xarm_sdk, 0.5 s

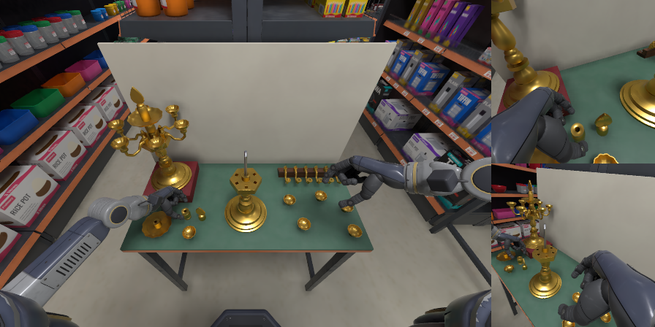R 382 -213 291, -6 53 -85, 90 39 18, 32, tips 15 14 125, 15 79 125, 6 43 75, -10 40 66, -21 39 60. L 465 219 69, 0 -47 -88, -100 0 0, 33, tips 15 -14 124, 15 -80 125, 6 -44 74, -10 -40 66, -21 -39 59. Base. Head 0 47. Camera 112 0 674, 68 0 -73, 0 -100 0
right.set_servo_cartesian([381.9, -213.0, 290.6, 167.9, -30.1, 119.4])
right.set_gripper_position(283)
right.move_thumb(15.2, 14.0, 124.6)
right.move_index(15.2, 78.7, 125.4)
right.move_middle(6.4, 43.2, 74.6)
right.move_ring(-9.9, 40.3, 66.3)
right.move_little(-21.4, 38.8, 59.9)
left.set_servo_cartesian([464.9, 218.7, 69.3, -179.7, -28.2, -90.3])
left.set_gripper_position(292)
left.move_thumb(15.1, -13.7, 124.3)
left.move_index(15.4, -79.7, 125.3)
left.move_middle(6.4, -43.7, 74.3)
left.move_ring(-9.6, -40.3, 66.2)
left.move_little(-21.0, -39.2, 59.5)
base.move(0.0, 0.0, 0.0)
head.move(-0.1, 46.9)

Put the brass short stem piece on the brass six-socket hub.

right.set_servo_cartesian([381.9, -212.8, 290.5, 167.9, -30.1, 119.4])
right.set_gripper_position(286)
right.move_thumb(15.3, 13.8, 124.3)
right.move_index(15.2, 78.9, 125.4)
right.move_middle(6.4, 43.2, 74.8)
right.move_ring(-10.0, 40.4, 66.8)
right.move_little(-21.2, 38.7, 60.2)
left.set_servo_cartesian([466.4, 218.1, 47.1, -179.8, -28.2, -90.3])
left.set_gripper_position(224)
left.move_thumb(15.1, -19.7, 124.3)
left.move_index(15.4, -74.7, 125.3)
left.move_middle(6.4, -43.7, 74.4)
left.move_ring(-9.6, -40.3, 66.3)
left.move_little(-20.8, -39.1, 59.4)
